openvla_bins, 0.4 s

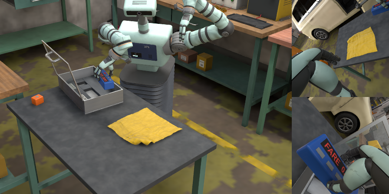R -206 -101 1887, -9 75 65, -92 20 -35, 45, tips 12 14 104, 18 72 107, 3 72 105. L 192 -315 1948, -1 87 50, 25 -48 84, 81, tips 13 10 103, 18 -89 104, 3 -90 105. Base. Camera 1865, 1 -87 -50

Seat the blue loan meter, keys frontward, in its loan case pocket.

128 128 128 128 128 128 98 128 128 128 128 128 128 128 128 128 128 128 128 128 128 128 255 128 128 128 128 128 128 128 128 128 95 53 145
